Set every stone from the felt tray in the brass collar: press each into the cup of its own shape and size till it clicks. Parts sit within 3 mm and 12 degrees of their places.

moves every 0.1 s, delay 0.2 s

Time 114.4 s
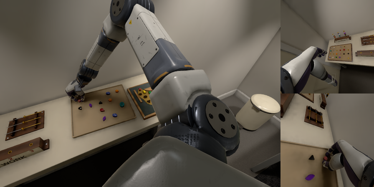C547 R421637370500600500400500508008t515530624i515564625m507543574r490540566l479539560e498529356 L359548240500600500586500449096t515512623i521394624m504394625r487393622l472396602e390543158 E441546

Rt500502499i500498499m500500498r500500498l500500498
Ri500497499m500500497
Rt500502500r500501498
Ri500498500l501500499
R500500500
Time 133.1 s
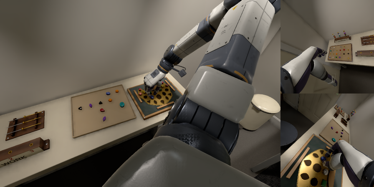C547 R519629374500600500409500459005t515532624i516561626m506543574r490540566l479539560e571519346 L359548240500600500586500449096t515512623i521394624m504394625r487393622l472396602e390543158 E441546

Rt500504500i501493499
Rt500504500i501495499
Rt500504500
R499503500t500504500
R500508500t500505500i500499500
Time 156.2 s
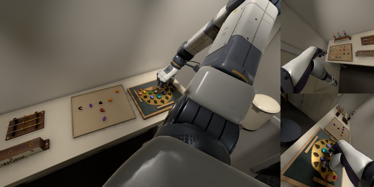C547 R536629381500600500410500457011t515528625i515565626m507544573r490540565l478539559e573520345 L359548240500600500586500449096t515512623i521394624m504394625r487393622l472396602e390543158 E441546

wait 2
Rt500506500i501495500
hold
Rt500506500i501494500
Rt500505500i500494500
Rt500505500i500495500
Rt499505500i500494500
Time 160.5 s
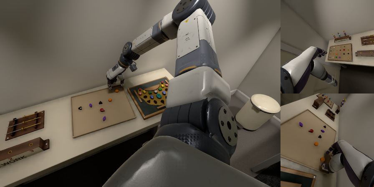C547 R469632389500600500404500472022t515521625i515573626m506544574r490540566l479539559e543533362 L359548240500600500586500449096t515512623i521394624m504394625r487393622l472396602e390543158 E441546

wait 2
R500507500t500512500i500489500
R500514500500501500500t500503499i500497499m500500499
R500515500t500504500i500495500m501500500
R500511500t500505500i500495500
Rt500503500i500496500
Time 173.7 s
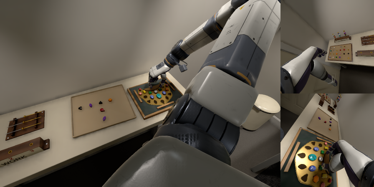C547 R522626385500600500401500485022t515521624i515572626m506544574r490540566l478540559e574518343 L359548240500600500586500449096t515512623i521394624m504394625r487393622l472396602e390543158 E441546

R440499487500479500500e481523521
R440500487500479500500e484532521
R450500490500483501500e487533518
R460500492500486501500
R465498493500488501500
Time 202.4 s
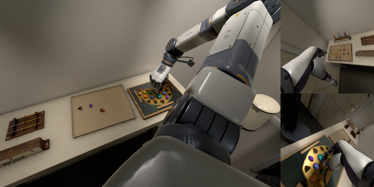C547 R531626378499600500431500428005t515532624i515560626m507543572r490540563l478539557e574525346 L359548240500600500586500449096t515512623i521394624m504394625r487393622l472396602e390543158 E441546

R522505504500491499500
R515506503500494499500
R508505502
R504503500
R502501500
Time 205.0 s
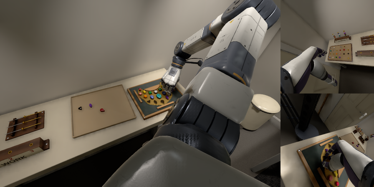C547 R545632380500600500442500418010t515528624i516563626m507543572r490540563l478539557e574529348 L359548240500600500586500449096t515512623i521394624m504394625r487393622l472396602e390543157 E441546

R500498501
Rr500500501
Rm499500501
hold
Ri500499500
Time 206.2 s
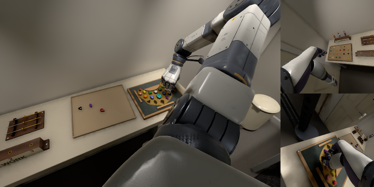C547 R545629380500600500442500418002t515534624i516560625m506543574r490540566l478539560e574527347 L359548240500600500586500449096t515512623i521394624m504394625r487393622l472396602e390543158 E441546

Rt499504500i500496500
Rt500504500i501496500
Rt500504500i500496500
R500503500t501503499i501497499
R500508500t501508497i501492497m500500498r500500498l501500499
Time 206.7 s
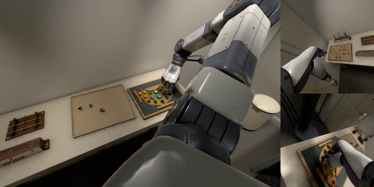C547 R545629380500600500442500418000t515540624i516554625m506543574r490540566l478539560e574527347 L359548240500600500586500449096t515512623i521394624m504394625r487393622l472396602e390543158 E441546

R500513500m501500497r500500497l501500497
R500515500t500505499i500496499m501500497
R501516501t501509497i502492497m500500497r500500497l500500497
Rt501512496i501491497m500500497r500500497l500500498
Rt501509497i501495498m500500497l500501498
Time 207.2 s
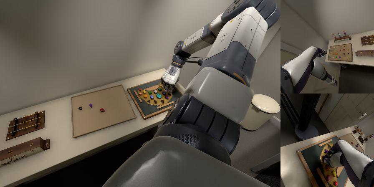C547 R544631381500600500442500418000t515541624i517551625m506543572r490540563l479539557e574529349 L359548240500600500586500449096t515512623i521394624m504394625r487393622l472396602e390544158 E441546

Rr500501498
hold
R501514502t501508498r499501500
R501505502t500502499i500501500m500500501r499500501l500500501
R500496501t500490500i499512501m500500504r500500504l500499503
R491490499499501500500t500482500i498519501m500500506r500499505l501498503
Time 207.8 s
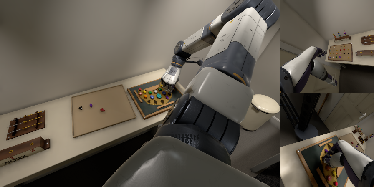C547 R545631381500600500442500419000t515541624i517551624m507543568r490541560l479540555e574529349 L359549241500600500586500449096t515512623i521394624m504394625r487393622l472396602e390544159 E441546

R479486496500503500500t500482500i498517500r500500505l501499503
R464487492500506500500r500500502l500500502
R453492490500508500500i500504500r500500501
R442497489500510500500l500500501e498506504
R435500489500510501500e496510507
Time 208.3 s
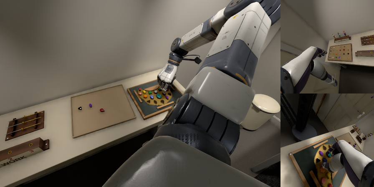C547 R537627379500600500439500421018t515523624i515570625m507543574r490540566l479539559e574525347 L359548240500600500586500449096t515512623i521394624m504394625r487393622l472396602e390543158 E441546

R431500488500511501500e493514510
R430500487500511500500
R429500486500512500500
R430500486500512501500
R436501487500510501500e494551513
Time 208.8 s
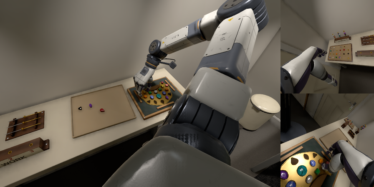C547 R505626373501600499426500433021t515522624i515572625m507543574r490540566l479539559e570531351 L359548240500600500586500449096t515512623i521394624m504394625r487393622l472396602e390543158 E441546

R440501488500509501500e498580509 Le500501500
R441501490501510501500e491600503
R436499490501512501500
R434500489501513500500
R430500488501512500500
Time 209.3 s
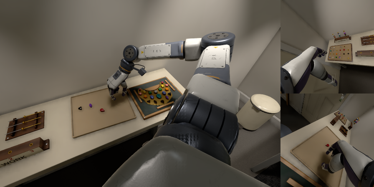C547 R473626366500600499415500447021t515522624i515572625m507543574r490540566l479539559e566563356 L359548240500600500586500449096t515512623i521394624m504394625r487393622l472396602e390543158 E441546

R433502487500510500500
R441506488500509500500
R452509490501508500500
R463511493501507500500
R473511495500505500500
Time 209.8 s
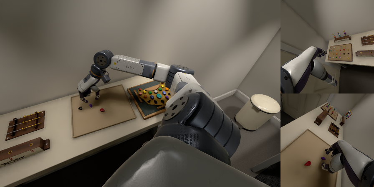C547 R440627361500600499407500464021t515522624i515572625m507543574r490540566l479539559e541590357 L359548240500600500586500449096t515512623i521394624m504394625r487393622l472396602e390543158 E441546

R481509496500503500500
R489507498
R494505499
R498503499
hold
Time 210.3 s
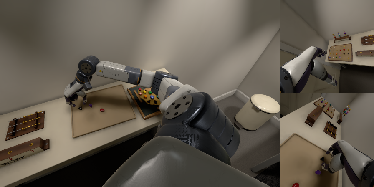C547 R427631358500600500404500471021t515522624i515572625m507543574r490540566l479539559e528595355 L359548240500600500586500449096t515512623i521394624m504394625r487393622l472396602e390544158 E441546

R500501500
R500501500500501500500
hold
hold
hold
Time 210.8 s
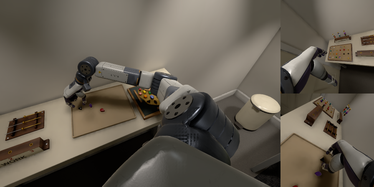C547 R426632358500600500404500472021t515522624i515572625m507543574r490540566l479539559e528596355 L359548240500600500586500449096t515512623i521394624m504394625r487393622l472396602e390544158 E441546

R500507500t500512500i500489500
R500514500500501500500t500502500i500498500m500500499r500500499l500500499
R500515499t500503500i500496500m499500500r500500501l501500500
R501511500t500504500i500495500r500500501
R500505500t500504500i500495500m500500501l500500501
Rt500504500i500495500
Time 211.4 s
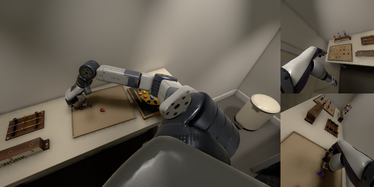C547 R426636358500600500404500473014t515526624i515567626m506543574r490540566l479539559e528597354 L359548240500600500586500449096t515512623i521394624m504394625r487393622l472396602e390544158 E441546

Rt500501500i500497499r500500499
Rt500501500i500497499m500500498r500500498l500500499
Rt500502499i500497499l501501498
Rm500500497r500500498
hold
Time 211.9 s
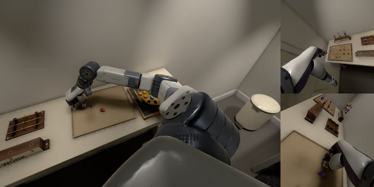C547 R426637358500600500404500473006t515531624i516560625m506543574r490540565l478539559e528598354 L359548240500600500586500449096t515512623i521394624m504394625r487393622l472396602e390544158 E441546

Rl500500499
Rr500500499
hold
R500497500
R500494500
R500487500
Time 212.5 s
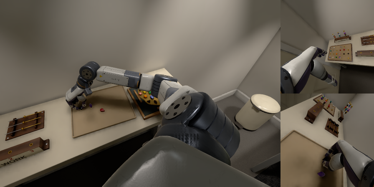C547 R426637358500600500404500473006t515531624i516560625m506544572r490540563l479540557e528598354 L359548240500600500586500449096t515512623i521394624m504394625r487393622l472396602e390544158 E441546

R500483500
R500487500
hold
R500500500
hold
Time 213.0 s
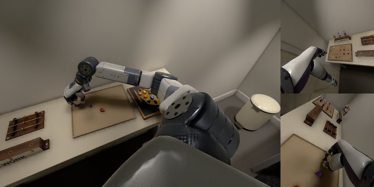C547 R426632358500600500404500473006t515531624i516560625m506544572r490540563l479540557e528596355 L359548240500600500586500449096t515512623i521394624m504394625r487393622l472396602e390544158 E441546

hold
R509494501500501500500
R521488502500502500500
R535486504500504500500
R547488505500505501500
R557493506500506500500
R563497506500507500500
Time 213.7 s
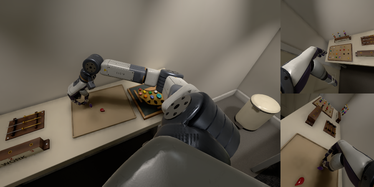C547 R434628359500600500403500476006t515531624i516560625m506544572r490540563l479540557e536593356 L359548240500600500586500449096t515512623i521394624m504394625r487393622l472396602e390544158 E441546

R559500505499507500500
R552500504499506500500
R546500503499505499500e526402498
R550500504500505499500e514394491
R558500507500506500500e512409481
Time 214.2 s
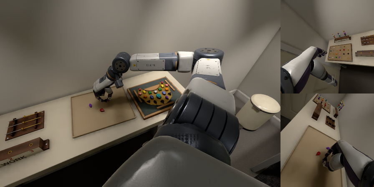C547 R462626361499600500401499487006t515531624i516560625m506544571r490540563l479540557e566566356 L359548240500600500586500449096t515512623i521394624m504394625r487393622l472396602e390544158 E441546

R565499509500508500500
R567499509500509500500
R562500507500508500500
R554501505499506500500
R543503503499504499500
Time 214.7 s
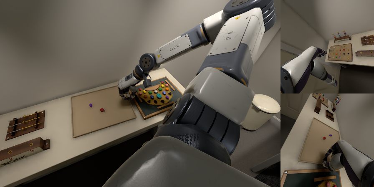C547 R491626364500600500400500498006t515531624i516560625m506544571r490540563l479540557e576527346 L359548240500600500586500449096t515512623i521394624m504394625r487393622l472396602e390543158 E441546

R534505503500504499500
R525507502
R516507502
R509506501499501499500
R505504501
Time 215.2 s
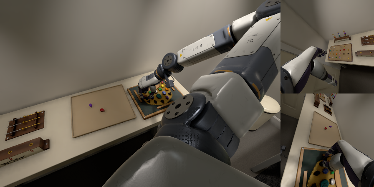C547 R512627366500600500400499507006t515531624i516560625m506544571r490540563l479540557e588525335 L359548240500600500586500449096t515512623i521394624m504394625r487393622l472396602e390543158 E441546

hold
hold
hold
hold
hold
R500503500500503500500
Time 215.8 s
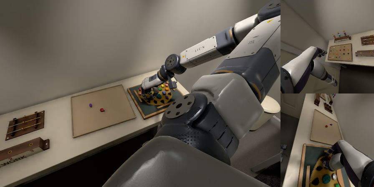C547 R514629367500600500400500508006t515531624i516560625m506544571r490540563l479540557e588526334 L359548240500600500586500449096t515512623i521394624m504394625r487393622l472396602e390543158 E441546

R500505500500506500500
R500507500500505500500
R499507500
R499507501
R500505501
R501503500
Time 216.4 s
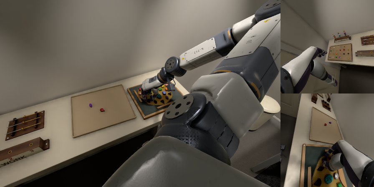C547 R514631367500600499401500513006t515531624i516560625m506544571r490540563l479540557e587526335 L359548240500600500586500449096t515512623i521394624m504394625r487393622l472396602e390543158 E441546

hold
hold
hold
R500500500t500501500
R500499500t500501500i500499500
Rt500499500i500501500
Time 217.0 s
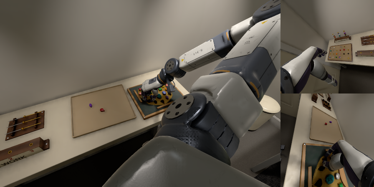C547 R514633367500600500401500513006t515531624i516560625m506544571r490540563l479540557e587527336 L359548240500600500586500449096t515512623i521394624m504394625r487393622l472396602e390543158 E441546

R500498500t500498500i500502500
R500494500
R500490500t501500500
R501491500t500501500i499503500m500500501r500500501l500500501
R501494501m500500502r500500502
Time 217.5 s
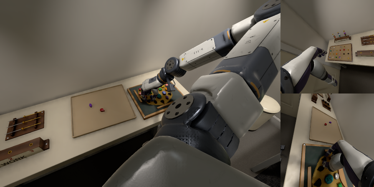C547 R514631367500600500401500513008t515529624i516561625m506544571r490540563l479540557e587526335 L359548240500600500586500449096t515512623i521394624m504394625r487393622l472396602e390543158 E441546

Rt500500501l500500502
hold
Rt500499500m500500501r500500501
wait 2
Rt500505500i500496500
Rt500505500
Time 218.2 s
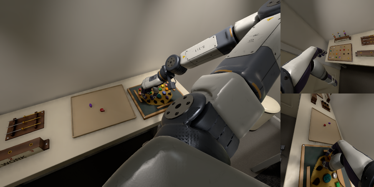C547 R514629367500600500401500513010t515529624i515564625m507544574r490540566l478539559e588525334 L359548240500600500586500449096t515512623i521394624m504394625r487393622l472396602e390543158 E441546

Ri501496500
Rt500504500i501495500
Rt500504500
Ri500496500
Rt500504500i500495500
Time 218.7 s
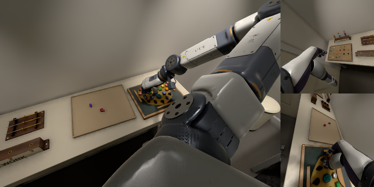C547 R514629367500600500401500513001t515535624i516558625m507544574r490540566l478539559e588525334 L359548240500600500586500449096t515512623i521394624m504394625r487393622l472396602e390543158 E441546

Rt500504500
Rt500504500i501495500
Rt500504500
R500503500t500504499i501495499
R500508500t501510497i502489496m500500498r500501498l501500498
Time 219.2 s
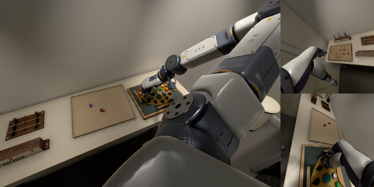C547 R514629367500600500401500513000t515540625i516553626m507544574r490540566l478539559e588525334 L359548240500600500586500449096t515512623i521394624m504394625r487393622l472396602e390543158 E441546

R500513500t500505498i501493498m500500497r500500497
R500514500m500500497l500500497
R501515500500500500500t501510497i501490497m500500497r500500497
Rt501509497i501492497m500500497r500500497l500500498
Rm500500497r500501498l500501498
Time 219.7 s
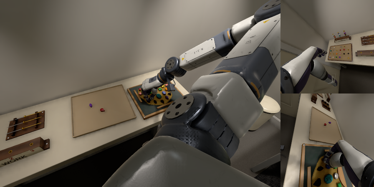C547 R514631368500600500401500513000t515540624i517550625m507544571r490540563l479540557e587527336 L359548240500600500586500449096t515512623i521394624m504394625r487393622l472396602e390544159 E441546

hold
hold
R502505501t501508498i501493498
R500496501t501502499i500499499m500500502r500500501l501499501e502497497
R491490500499498500500t501491500i499510500m500500504r500500502l500500502
